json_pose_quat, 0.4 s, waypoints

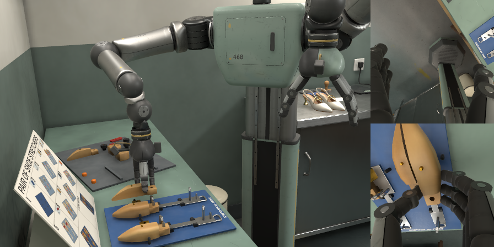R 483 -239 932, 10 6 -99, -82 -56 -11, 22, tips 0 -21 144, 23 20 147, 0 19 146, -23 19 147. L 498 255 1208, 0 0 -100, 0 -100 0, 126, tips 0 76 145, 23 -74 147, 0 -74 147, -23 -74 147. Base. Camera 1325 354 1429, -85 -45 -29, -45 89 -4
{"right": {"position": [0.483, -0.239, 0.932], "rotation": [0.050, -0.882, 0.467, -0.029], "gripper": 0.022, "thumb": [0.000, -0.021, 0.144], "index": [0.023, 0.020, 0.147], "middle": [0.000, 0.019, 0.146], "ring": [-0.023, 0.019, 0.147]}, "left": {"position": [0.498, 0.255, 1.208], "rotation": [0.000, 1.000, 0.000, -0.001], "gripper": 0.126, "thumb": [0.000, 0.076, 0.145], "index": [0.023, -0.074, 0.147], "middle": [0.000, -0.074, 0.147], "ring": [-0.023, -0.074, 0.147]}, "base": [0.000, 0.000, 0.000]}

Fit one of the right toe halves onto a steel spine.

{"right": {"position": [0.485, -0.241, 0.930], "rotation": [0.049, -0.875, 0.481, -0.029], "gripper": 0.007, "thumb": [0.000, 0.001, 0.135], "index": [0.023, 0.005, 0.142], "middle": [0.000, 0.008, 0.142], "ring": [-0.023, 0.008, 0.142]}, "left": {"position": [0.498, 0.256, 1.207]}}
